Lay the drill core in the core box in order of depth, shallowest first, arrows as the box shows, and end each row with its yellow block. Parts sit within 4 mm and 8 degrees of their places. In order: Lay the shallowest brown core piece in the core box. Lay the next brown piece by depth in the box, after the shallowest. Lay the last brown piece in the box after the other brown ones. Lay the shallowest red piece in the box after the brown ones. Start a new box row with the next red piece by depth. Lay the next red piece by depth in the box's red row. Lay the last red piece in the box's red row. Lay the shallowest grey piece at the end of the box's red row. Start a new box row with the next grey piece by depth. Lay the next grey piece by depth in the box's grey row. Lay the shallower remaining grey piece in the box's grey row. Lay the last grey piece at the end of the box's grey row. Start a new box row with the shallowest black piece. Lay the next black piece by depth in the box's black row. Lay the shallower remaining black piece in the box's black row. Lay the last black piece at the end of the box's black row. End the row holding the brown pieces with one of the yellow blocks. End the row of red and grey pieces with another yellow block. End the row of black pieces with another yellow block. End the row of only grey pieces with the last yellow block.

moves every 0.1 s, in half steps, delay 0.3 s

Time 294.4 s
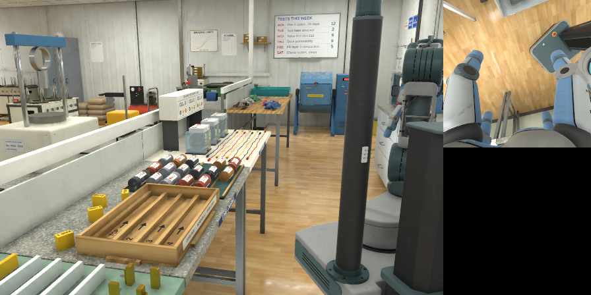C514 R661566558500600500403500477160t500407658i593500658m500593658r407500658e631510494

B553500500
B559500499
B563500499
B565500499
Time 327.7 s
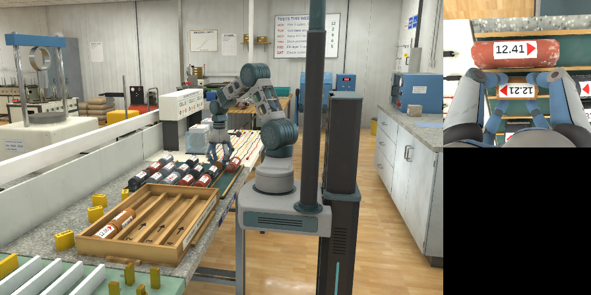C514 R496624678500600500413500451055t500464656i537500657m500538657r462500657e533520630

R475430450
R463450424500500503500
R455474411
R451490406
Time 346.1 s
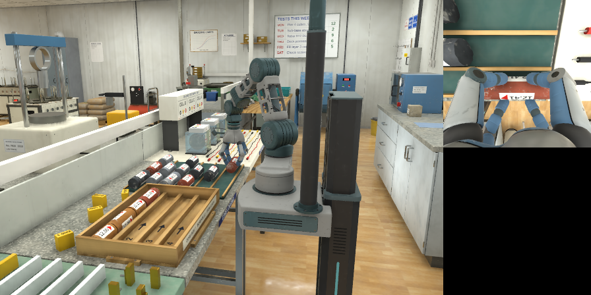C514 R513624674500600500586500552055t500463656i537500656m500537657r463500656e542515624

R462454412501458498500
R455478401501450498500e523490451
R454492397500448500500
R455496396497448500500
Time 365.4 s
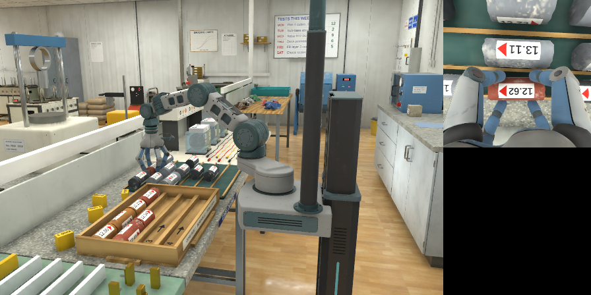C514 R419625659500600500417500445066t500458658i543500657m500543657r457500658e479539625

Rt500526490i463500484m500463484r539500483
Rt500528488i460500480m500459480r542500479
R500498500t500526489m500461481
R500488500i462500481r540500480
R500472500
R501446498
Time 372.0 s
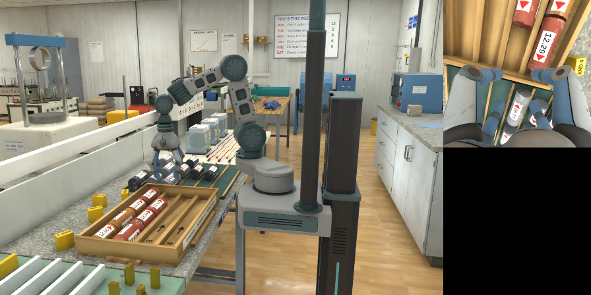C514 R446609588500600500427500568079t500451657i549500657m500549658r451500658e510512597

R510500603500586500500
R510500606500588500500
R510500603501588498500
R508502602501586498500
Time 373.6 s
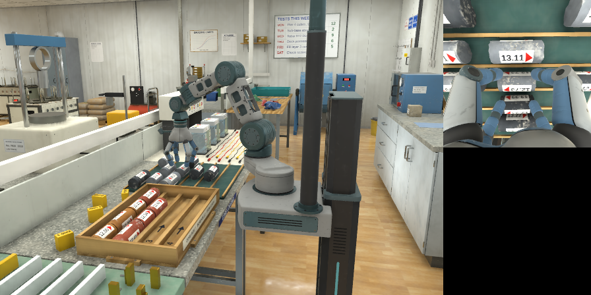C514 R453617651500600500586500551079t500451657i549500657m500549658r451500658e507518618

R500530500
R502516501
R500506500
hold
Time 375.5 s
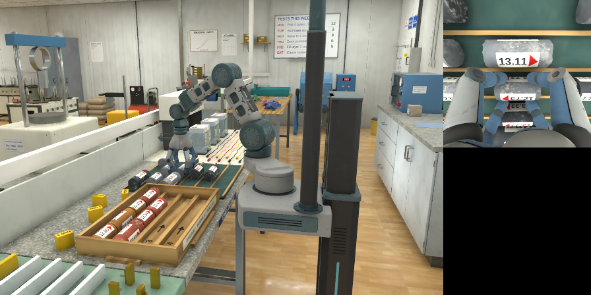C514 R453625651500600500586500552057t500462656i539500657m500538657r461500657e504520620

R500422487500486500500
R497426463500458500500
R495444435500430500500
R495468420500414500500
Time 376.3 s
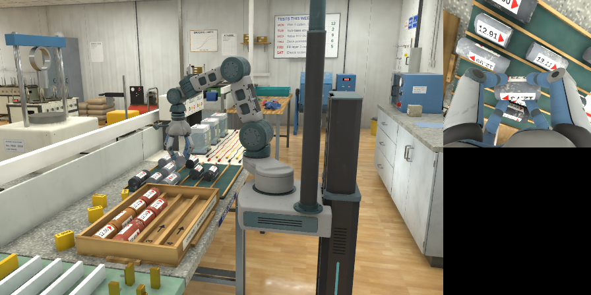C514 R452607639500600500553500585055t500463655i537500656m500537657r462500656e513514611

R498498419498412499500
R494498418498412499500
R494498418498410499500
R496496418499410502500
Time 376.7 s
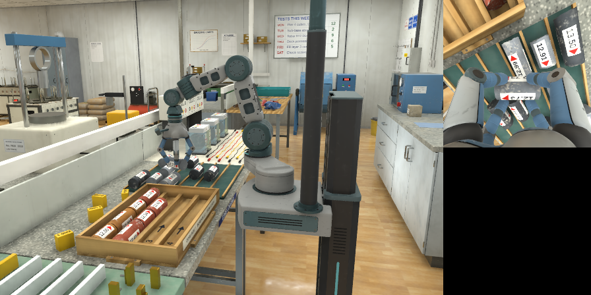C514 R451606619500600501481500598055t500463655i537500656m500537657r462500656e516513606

R498498419500410500500
R496498418500410500500
R495498420498412499500
R495498420498412499500
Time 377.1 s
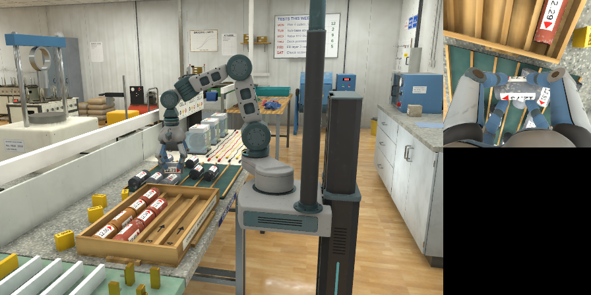C514 R450606604500600500429500571055t500463655i537500656m500537657r462500656e516512602

R495500420500412500500
R497504421500414500500
R497510426498420499500
R497516445498438499500
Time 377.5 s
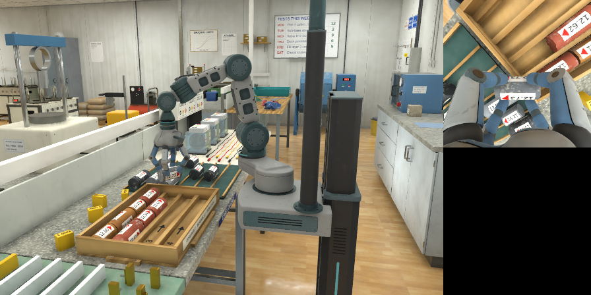C514 R448606586500600500401500512055t500463655i537500656m500537657r462500656e513512597

R499522465499460502500
R501514483499480502500
Rt500522492m499462481
hold
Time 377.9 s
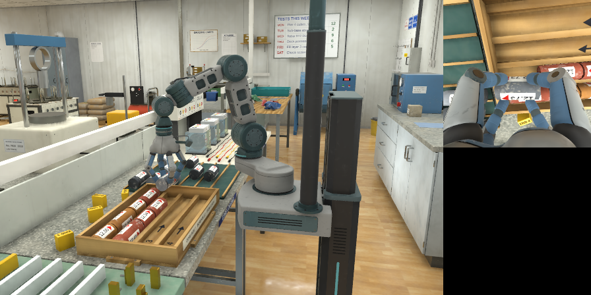C514 R447609570501600500412501453055t500463655i537500656m500537657r462500656e508512592

hold
hold
R498516499
R498536499
R498548496
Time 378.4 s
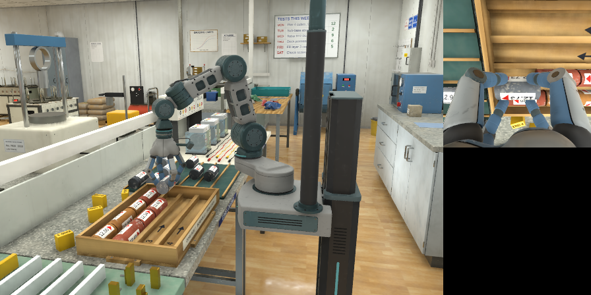C514 R448611569500600500415500448055t500463655i537500656m500537657r462500656e507512591

R498548493e477516491
R500538494502500501500
R500524497
R500510500
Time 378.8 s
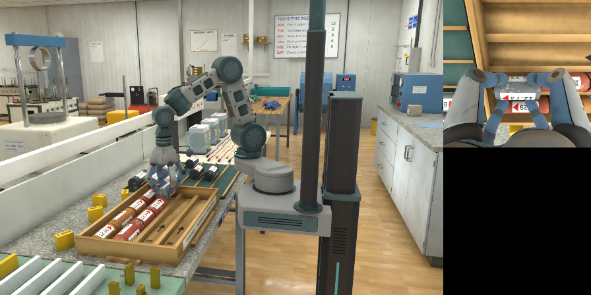C514 R447619568500600500414500448055t500463656i537500656m500537657r462500656e504513590

hold
hold
hold
R501498498t500516495i471500488m499470487r530500487
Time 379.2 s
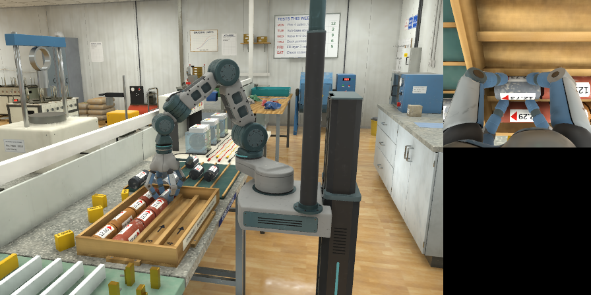C514 R447624568500600500415500448055t500463656i537500656m500537657r462500656e501516589

Rt500506499i490500497m500489497r511500497
R500496500t500499500i501500500m500501500r499500500
R499490502t500497500i503500500m500503500r497500500
R500474503t500495500i505500500m500505500r495500500
R499458510t500490501i510500500m500510500r490500500
R494444532t500492501m500508500r492500500
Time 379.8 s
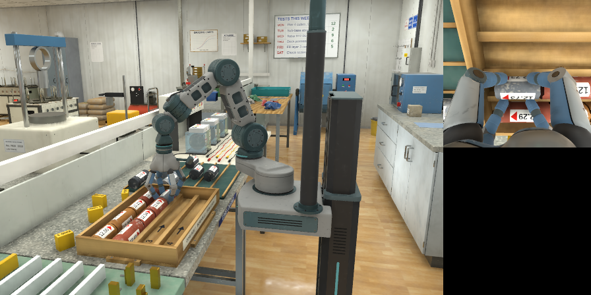C514 R447624568500600500415500448058t500462656i539500657m500539657r461500657e501516589

R490438558i506500501r494500501
R487452583
R485476600t500499501
R482492608
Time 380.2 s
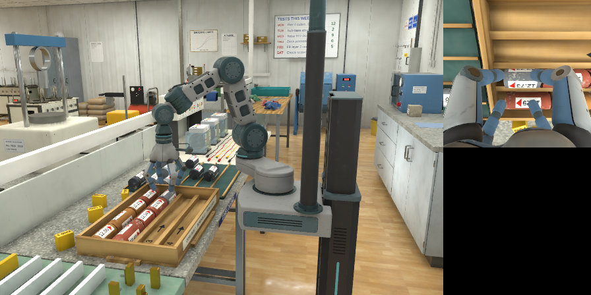C514 R446614572500600500415500448075t500453657i548500657m500547657r453500657e505514591

R482498611
R482500611502500501500m500501501
R482500611
R483500609
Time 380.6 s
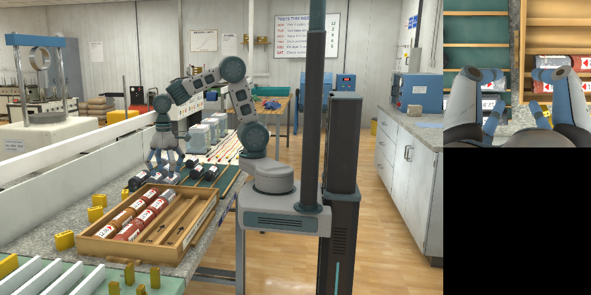C514 R443609594500600500415500448078t500451658i549500658m500548657r451500658e509513598

R482500608
R482500608503502503500e481520541
R482500608
R483500609
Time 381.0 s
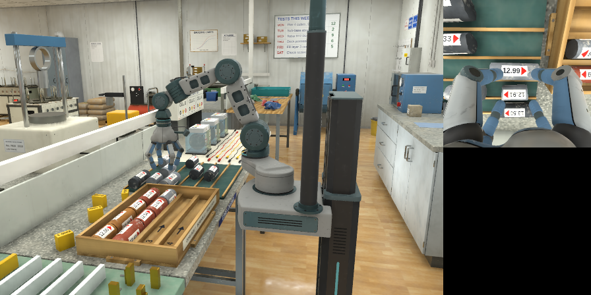C514 R439609618500600500415500448079t500451658i549500658m500549658r451500658e506515605

R480502609
R482502608
R483500609
R482500608
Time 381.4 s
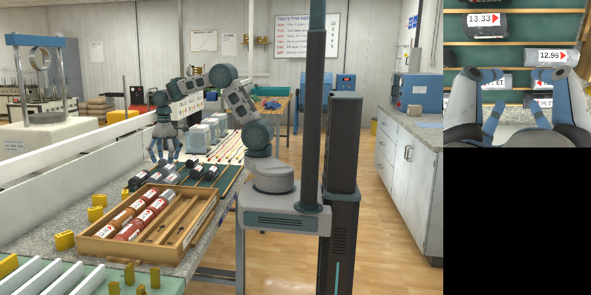C514 R436609641499600500414499448079t500451658i549500658m500549658r451500658e501520614

R482500608503500503500
R480500609
R482502608
R481514602506500502500
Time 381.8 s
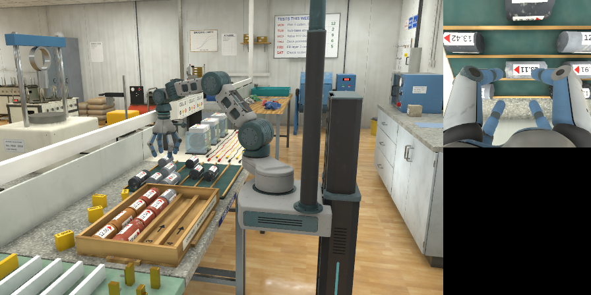C514 R432609665499600500414499449079t500451658i549500658m500549658r451500658e493528625

R483524594509500505500
R487532565506500505500
R491536535
R494524513
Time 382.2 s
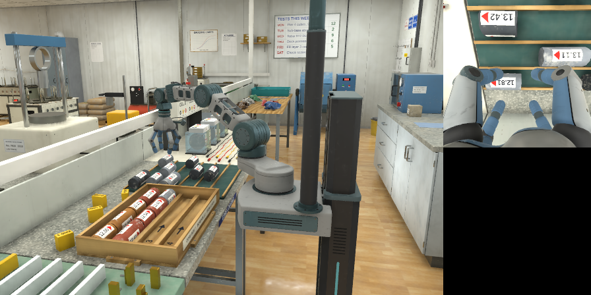C514 R429611688497600503414499448079t500451658i549500658m500549658r451500658e485541636

R497508503
hold
hold
hold
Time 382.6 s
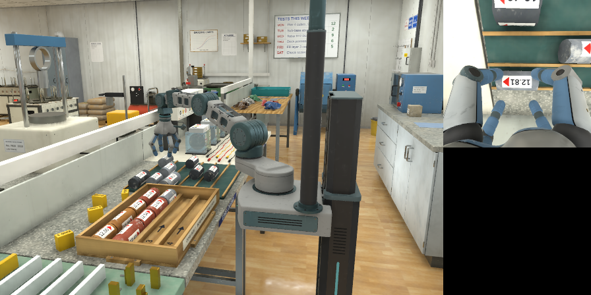C514 R428616695496600504414498448079t500451658i549500658m500549658r451500658e482551641

hold
R500500500
hold
hold
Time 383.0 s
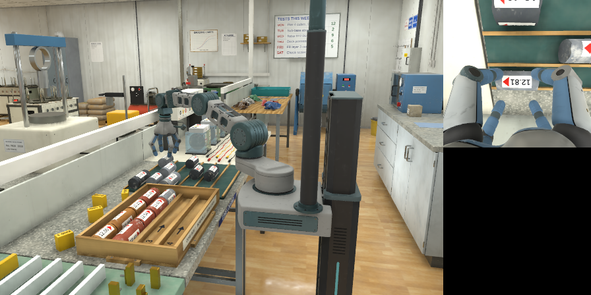C514 R428617695496600504414499448079t500451658i549500658m500549658r451500658e482550641

hold
hold
R499518502498500499500
R500534503497500497500
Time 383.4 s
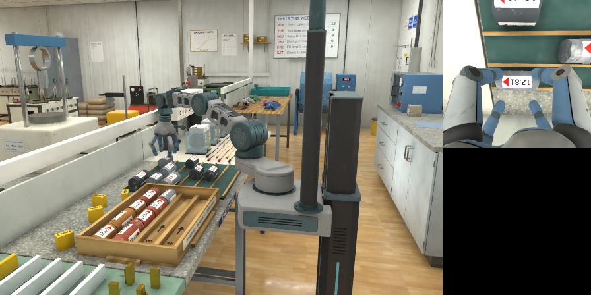C514 R428617695496600505414499448079t500451658i549500658m500549658r451500658e482550641

R499540502498500496500
R500532500500500497500
R500518500498500499500
hold
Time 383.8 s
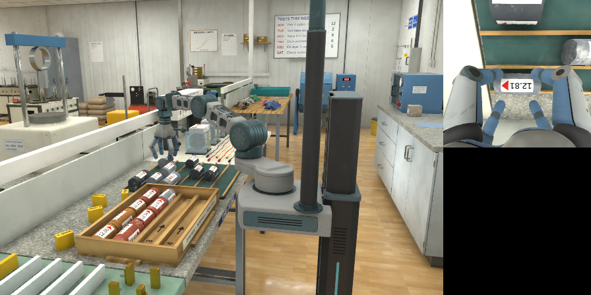C514 R428621695497600503414499448079t500451658i549500658m500549658r451500658e481553642

hold
hold
hold
hold
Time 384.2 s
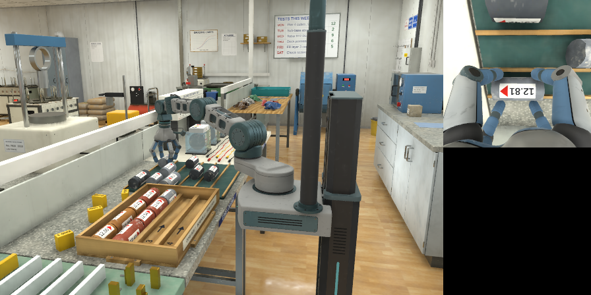C514 R428625695498600502414500449079t500451658i549500658m500549658r451500658e479556642

hold
hold
hold
hold
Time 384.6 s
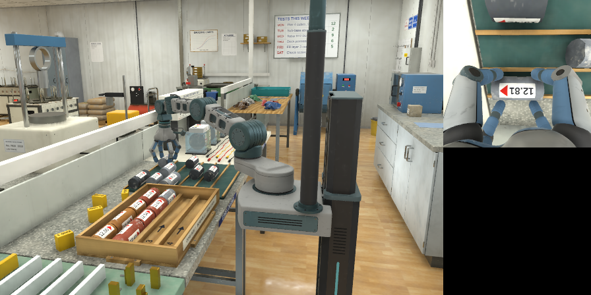C514 R428625695498600502414499449079t500451658i549500658m500549658r451500658e479556642

hold
hold
hold
Rt500506500i495500500m500494500r505500500
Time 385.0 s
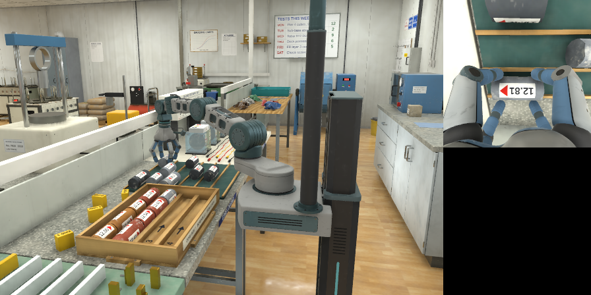C514 R428625695498600502414499449079t500451658i549500658m500549658r451500658e479556642

hold
Rt500506500i495500500r505500500
Rt500506500i495500500m500494500r506500500
Rt500506500i495500500m500494500r506500500
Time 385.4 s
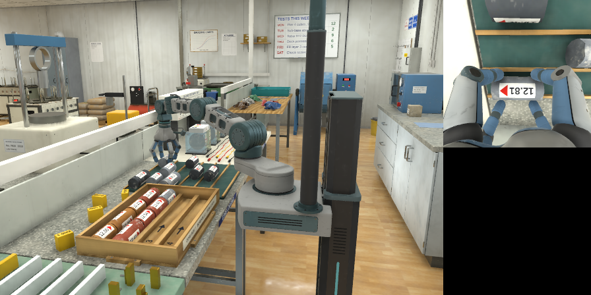C514 R428625695498600502414499449074t500454658i547500658m500547658r453500658e479556642

Rt500501500i495500500m500499500r506500500
Rt500506498i491500498m500491498r509500498
Rt500517494i475500492m500474491r525500491
Rt500527488i462500482m500460481r539500481
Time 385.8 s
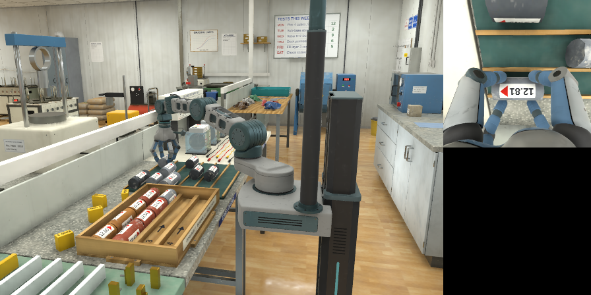C514 R428625695498600502414499449064t500459658i543500658m500543658r457500658e479556642

Rt500528488i460500480m500458479r542500479
R500494500t500526489
R501480498502500501500t500525490m500459479
R501456496505500504500e517472496
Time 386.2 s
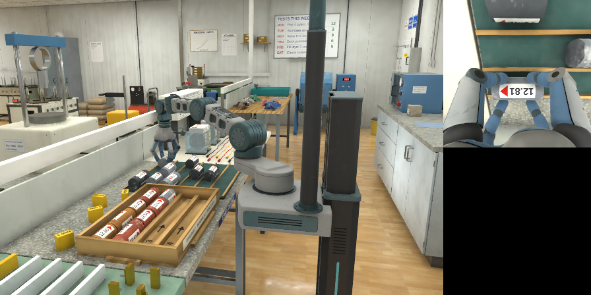C514 R428624695498600502414499449058t500463656i539500657m500540657r460500657e479556642

R502428491508500506500e524452487
R506418471505500504500
R506428434495500496500
R507452406492500494500
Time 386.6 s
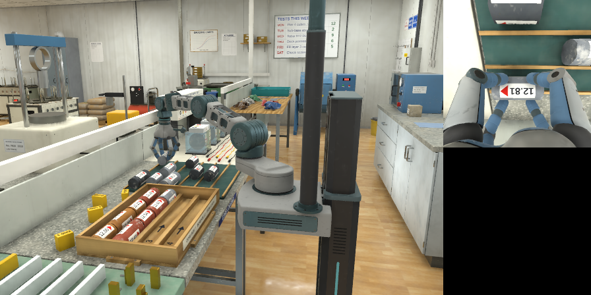C514 R428619695496600504414499448056t500464656i537500656m500539657r461500657e481553642

R510478393
R514490388
R512494387498500499500
R510496387
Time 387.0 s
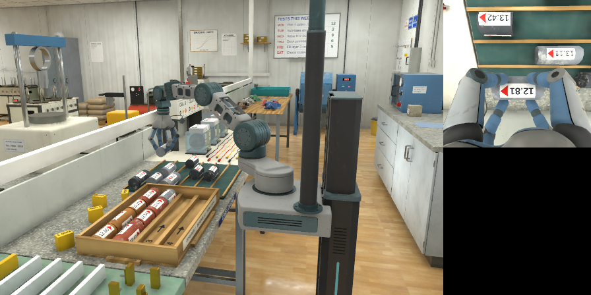C514 R429607680498600503414500449055t500464656i537500656m500538657r461500657e486539634

R511498386
R512496387
R510496387e526476457
R510498387
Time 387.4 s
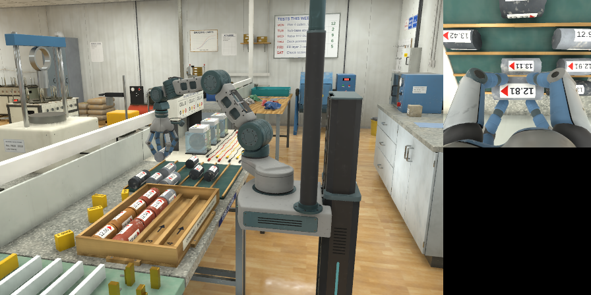C514 R431606659498600503414500449055t500464656i537500656m500538657r461500657e494526622

R511498388
R510496387498500499500
R508496386
R510498387
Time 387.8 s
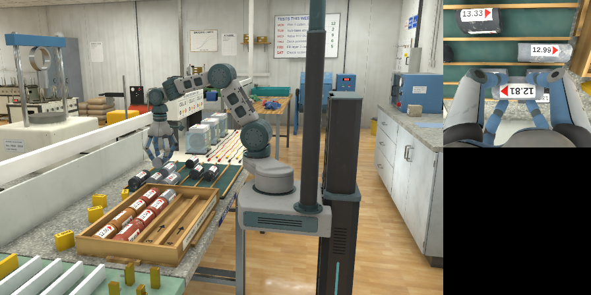C514 R433606635498600503414500449055t500464656i537500656m500538657r461500657e500520611

R510498390t500524490m499460479r540501479
R510496390m499460479r540501479
R510496387m499460479r540501479
R510496387498500499500m498460479r540501479
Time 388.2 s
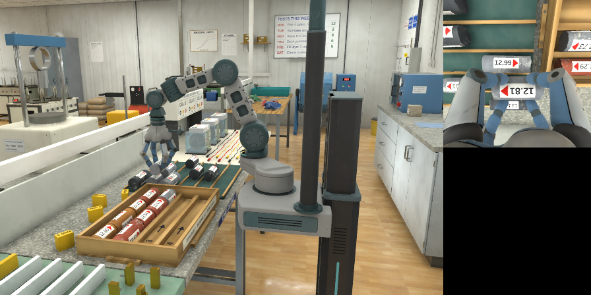C514 R435606610498600503414500449055t500464656i537500656m500538657r461500657e503516602

R511498388m498460479r540501479
R511498388i463501481m498460479r540501479
R510498387498498499500i463501481m498460479r540501479
R510498387i463501481m498460479r540501479
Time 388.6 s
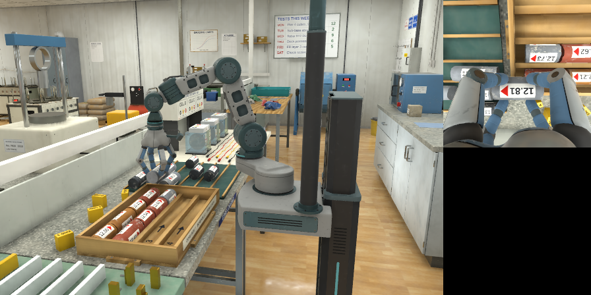C514 R437606583499600503414500449055t500464656i537500656m500538657r461500657e504514595

R510496390i463501481m498460479r540501479
R510496390i463501481m498460479r540501479e478510458
R511498388i463501481m498460479r540501479
R511498388498500499500i463501481m498460479r540501479
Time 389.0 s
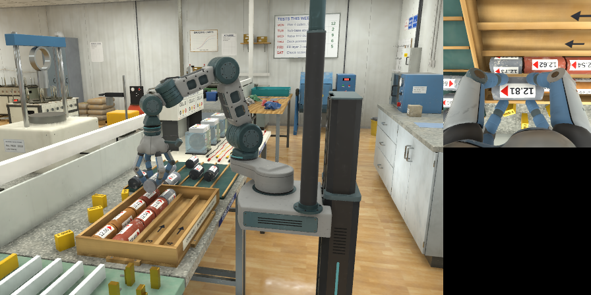C514 R439606559499600503414501448055t500464656i537500656m500538657r461500657e500514586

R510496387i463501481m498460479r540501479
R510498387i463501481m498460479r540501479
R511498388i463501481m498460479r540501479
R510496390i463501481m498460479r540501479
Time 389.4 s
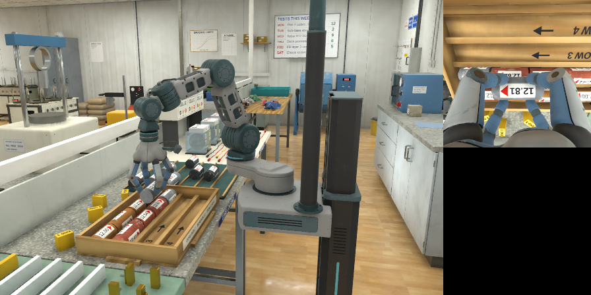C514 R440606538500600503414501449055t500464656i537500656m500538657r461500657e495516576

R510496390i463501481m498460479r540501479
R510500390i463501481m498460479r540501479
R509506394i463501481m497460479r540501479
R509514413t500523491i463501482m497460479r540501479e482528438
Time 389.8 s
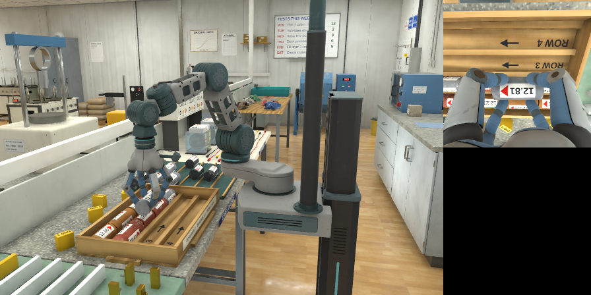C514 R442606511500600503414501449055t500464656i537500656m500538657r461500657e489518562

R507522440i463501482m497460479r540501479
R503520469i463501482m497460479r540501479
Ri464501482m497460479r540501479
R500500500i464501482m497460479r540501479
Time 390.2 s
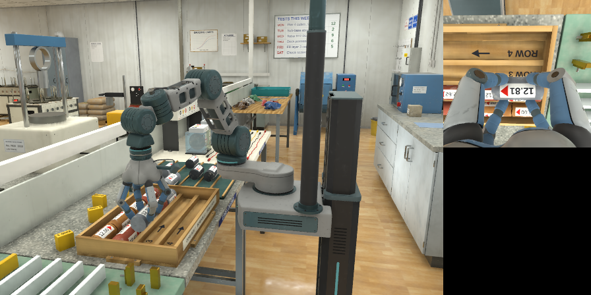C514 R444608491500600503414502448055t500464656i537500656m500538657r461500657e485523546

Ri464501482m497460479r540501479
Ri464501482m497460479r540501479
Ri464501482m497460479r540501479
Ri464501482m497460479r540501479
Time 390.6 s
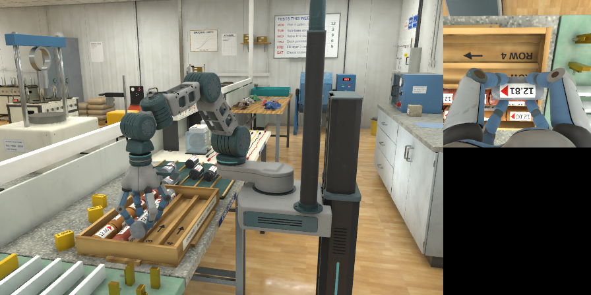C514 R444611487500600502414501448055t500464656i537500656m500538657r461500657e483525543

Ri464501482m497460479r540501479
Ri464501482m497460479r540501479
Ri464501482m497460479r540501479
Ri464501482m497460479r540501479
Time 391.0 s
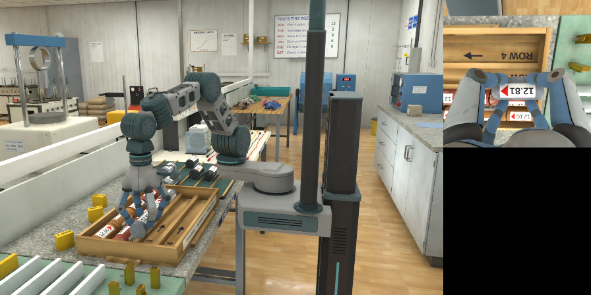C514 R444611487500600502414501448055t500464656i537500656m500538657r461500657e484525543

Ri464501482m497460479r540501479
R500512500i464501482m497460479r540501479
R500530497500500497500i464501482m497460479r541501479
R498544496i464501482m497460479r541501478
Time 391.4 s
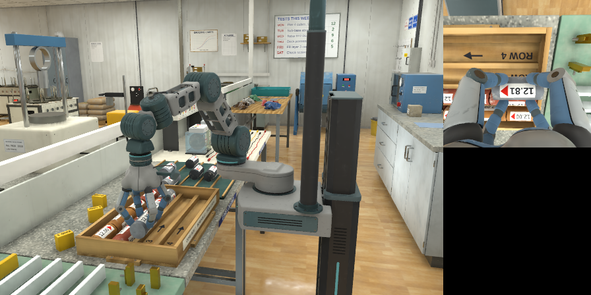C514 R444611487500600502414501448055t500464656i537500656m500538657r461500657e484525543

R498548493i464501482m497460479r541501478
R500540494i464501482m497460479r541501478
R500528497i464501482m497460479r541501478
R500514500i464501482m497460479r541501478
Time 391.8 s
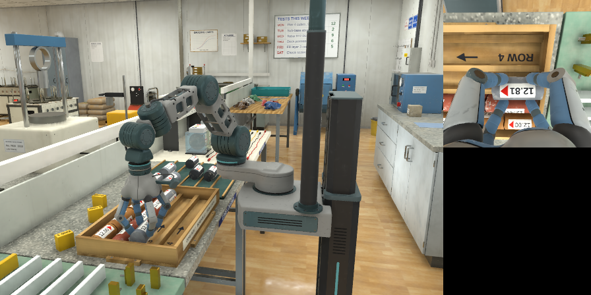C514 R444618487501600502414502448055t500464656i537500656m500538657r461500657e482527541

Ri464501482m497460478r541501478
Ri464501482m497460478r541501478
Ri464501482m497460478r541501478
Ri464501482m497460479r541501478
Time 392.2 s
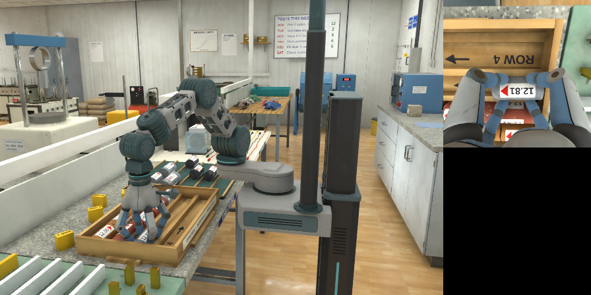C514 R444624486501600502414502448055t500464656i537500656m500538657r462500657e480530539

Ri464501482m497460479r541501478
Ri464501482m497460479r541501478
Ri464501482m496460479r541501478
Ri464501482m496460479r541501478
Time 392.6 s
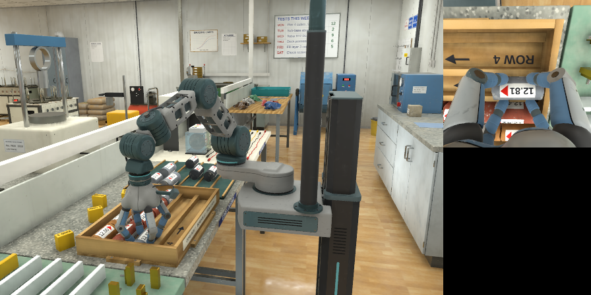C514 R444624486501600502414502448055t500464656i537500656m500538657r462500657e481530539

Rt500522491i464501482m496460479r541501478
Ri464501482m496460479r541501478
Ri464501482m496460479r541501478
Ri464501483m496460479r541501478
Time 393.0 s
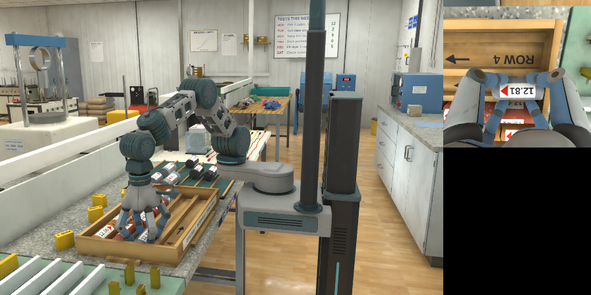C514 R444624486501600502414502448055t500464656i537500656m500538657r462500657e481530539

Ri464501483m496460479r541501478
Ri464501482m496460479r541501478
Ri464501482m496460479r541501478
Ri464501483m496460479r541501478
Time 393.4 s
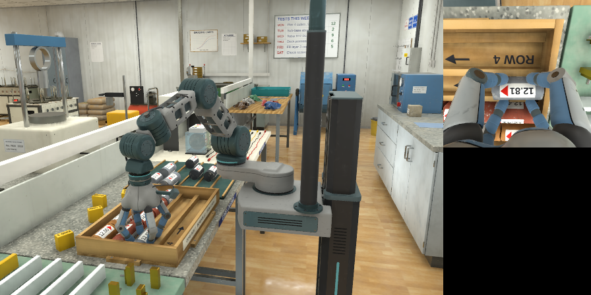C514 R444624486501600502414502448055t500464656i537500656m500538657r462500657e481530539

Ri464501483m496460479r541501478
Rt500522492i464501483m496460479r541501478
Ri464501483m496460479r541501478
Rt500521492i466501483m497462480r540501479
